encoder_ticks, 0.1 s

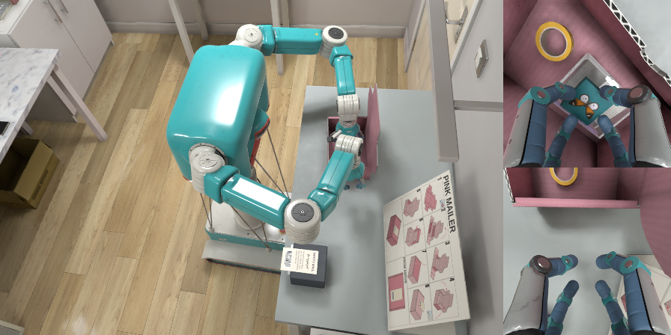R joints 86 44 -79 103 -96 80 -66, 464 -112 919, 13 3 -99, 80 -60 9, 34, tips 0 -24 123, 23 0 123, 0 24 123, -24 0 123. L joints 71 36 -71 102 -107 85 -94, 434 91 847, 7 -4 -100, -99 -12 -6, 41, tips 0 28 122, 27 0 122, 0 -26 121, -28 0 122. Torso joints 419. Base. Camera 425 -821 2160, -21 49 -85, 97 21 -12
3030,2545,1154,3218,959,2955,1297,34,0,-24,123,23,0,123,0,24,123,-24,0,123,2856,2459,1240,3214,827,3016,979,41,0,28,122,27,0,122,0,-26,121,-28,0,122,419,0,0,2048

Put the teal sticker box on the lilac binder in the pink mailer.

3030,2545,1155,3219,959,2956,1297,35,0,-25,123,24,0,123,0,24,123,-23,0,123,2860,2457,1241,3209,836,3022,977,61,0,36,123,36,0,123,0,-39,123,-36,0,122,419,0,0,2048
